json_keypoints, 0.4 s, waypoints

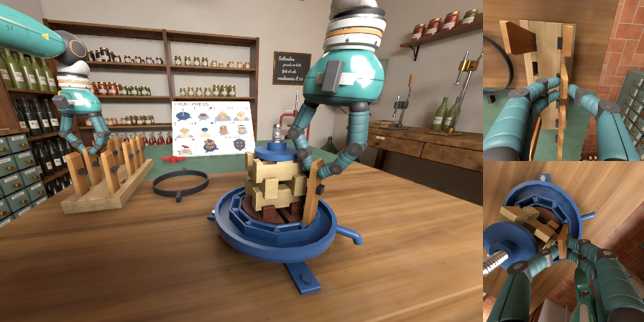R 475 36 157, 4 11 -99, -28 -95 -11, 9, tips 0 -14 146, 12 12 147, -12 11 147. L 453 605 133, -2 3 -100, -61 80 4, 9, tips 0 14 145, 12 -12 147, -12 -12 147. Base. Head 24 17. Camera 193 38 241, 87 39 -30, 41 -91 0
{"right": {"points": [469.7, 22.7, 276.3, 479.0, 49.1, 158.8, 471.2, 21.9, 155.5], "thumb": [0.0, -14.1, 145.7], "index": [11.5, 11.7, 146.6], "middle": [-11.5, 11.3, 146.6]}, "left": {"points": [456.1, 601.5, 253.2, 444.5, 616.3, 133.8, 462.1, 593.1, 132.8], "thumb": [0.0, 14.0, 145.3], "index": [11.5, -12.5, 146.6], "middle": [-11.5, -11.9, 146.6]}, "base": [0.0, 0.0, 0.000], "head": [0.419, 0.300]}

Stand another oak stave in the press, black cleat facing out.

{"right": {"points": [469.2, 19.7, 292.6, 479.5, 49.4, 175.4, 469.9, 14.9, 171.4], "thumb": [0.0, -17.1, 145.7], "index": [11.5, 15.7, 146.6], "middle": [-11.5, 16.3, 146.6]}, "left": {"points": [456.1, 601.2, 265.7, 447.2, 612.3, 146.1, 459.2, 596.4, 145.4], "thumb": [0.0, 5.6, 142.3], "index": [11.5, -5.7, 144.1], "middle": [-11.5, -4.9, 144.0]}, "base": [-0.1, 0.1, 0.000], "head": [0.417, 0.300]}
